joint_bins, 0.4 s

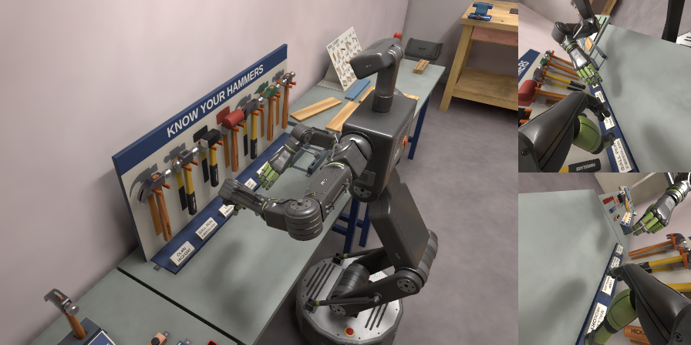R joints 30 8 -54 115 30 -80 -30, 375 95 138, 40 1 -92, -1 100 1, 96, tips 15 -19 119, 21 111 122, 4 113 121, -13 113 118, -28 110 98. L joints 48 97 -62 113 128 -52 -99, 358 372 200, 34 0 -94, 0 100 0, 29, tips 15 -25 124, 24 -69 125, 6 -69 125, -9 -40 66, -21 -39 59. Torso joints 445. Base. Camera -267 1195 1186, 43 -66 -62, -85 -53 -2

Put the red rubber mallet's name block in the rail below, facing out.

done
